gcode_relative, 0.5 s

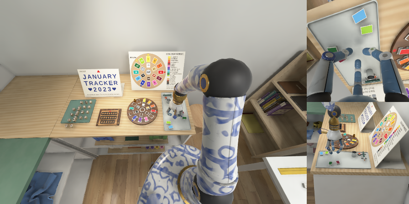R 412 196 55, 0 0 -100, 36 93 0, 30, tips 0 -23 147, 19 11 146, -20 12 147. Base. Camera 6 179 746, 52 22 -82, 39 -92 0

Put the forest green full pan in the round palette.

G91 G1 X11.6 Y-61.3 Z-14.5 A0.1 B0.1 C-20.0 S30.0
